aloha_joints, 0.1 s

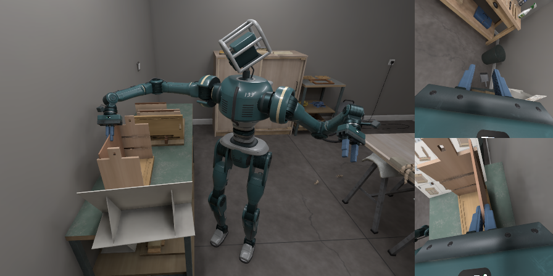R joints 93 77 -94 71 119 -62 -50, 541 -499 276, 50 37 -78, 60 -80 1, 6. L joints -48 29 95 134 89 -81 29, 212 532 343, 79 13 -60, 50 -70 51, 40. Torso joints 504. Base. Camera 1134 440 840, -74 -45 -49, -52 85 0
[-0.832, 0.501, 1.661, 2.332, 1.561, -1.422, 0.502, 0.36, 1.621, 1.341, -1.632, 1.245, 2.077, -1.083, -0.873, 0.05, 0.504, 0.000, 0.000, 0.000]

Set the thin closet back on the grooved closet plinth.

[-0.832, 0.500, 1.662, 2.331, 1.562, -1.422, 0.500, 0.36, 1.585, 1.346, -1.637, 1.257, 2.076, -1.040, -0.880, 0.04, 0.504, 0.000, 0.000, 0.000]
